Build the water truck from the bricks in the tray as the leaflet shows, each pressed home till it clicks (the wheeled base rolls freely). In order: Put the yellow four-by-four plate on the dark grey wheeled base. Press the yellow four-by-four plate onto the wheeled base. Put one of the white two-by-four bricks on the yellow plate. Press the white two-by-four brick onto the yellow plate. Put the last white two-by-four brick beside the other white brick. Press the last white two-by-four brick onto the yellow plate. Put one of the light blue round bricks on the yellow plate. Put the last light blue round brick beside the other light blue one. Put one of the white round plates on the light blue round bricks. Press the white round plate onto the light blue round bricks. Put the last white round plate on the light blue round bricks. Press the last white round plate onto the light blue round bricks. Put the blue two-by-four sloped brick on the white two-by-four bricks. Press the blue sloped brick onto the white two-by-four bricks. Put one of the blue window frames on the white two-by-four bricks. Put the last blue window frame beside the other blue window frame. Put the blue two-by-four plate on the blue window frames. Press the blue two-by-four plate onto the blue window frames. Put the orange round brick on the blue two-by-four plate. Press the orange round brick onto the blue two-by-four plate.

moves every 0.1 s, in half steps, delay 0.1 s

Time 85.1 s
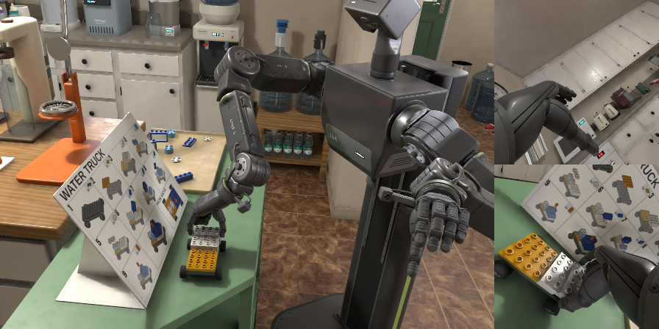C528 R483657458500600505400499504042t513502604i513577606m505537561r492534554l482533548e498575520 L560587357464550422521587546081t513510603i518411604m503410605r489410602l476412586e649619406

hold
R500504503
R505504504
hold
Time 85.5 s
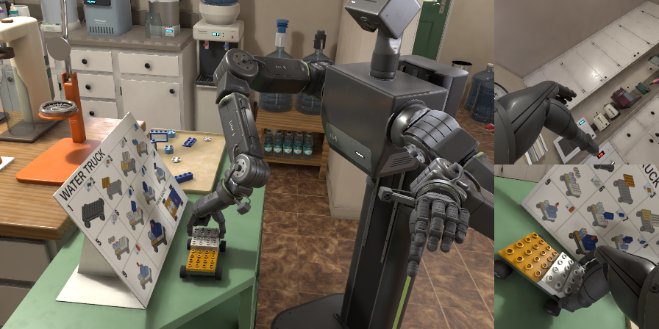C528 R483658458499600505400499504042t513502604i513577606m505537561r492534554l482533548e497577521 L560587357464550422521587546081t513510603i518411604m503410605r489410602l476412586e649619406

R503500502
hold
hold
Ri500499500
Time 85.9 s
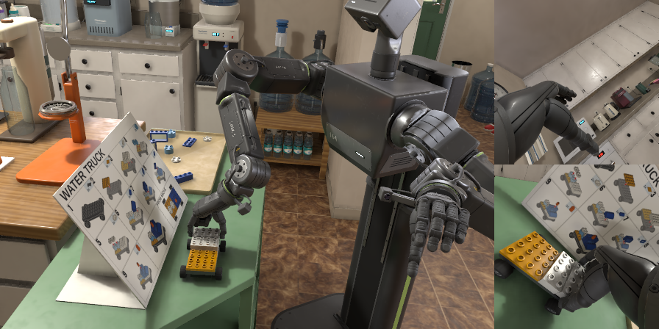C528 R483658458499600505400499504042t513503604i513577606m505537561r492534554l482533548e497577521 L560587357464550422521587546081t513510603i518411604m503410605r489410602l476412586e649619406

Rt500498500i500501500l500500501
Rt500496500i500503500m500500501r500500501
R500500503t500495500i500504500m500500502
Rr500500501l500500501
Rr500500501
R500492503497500500500
R500480503e502484504
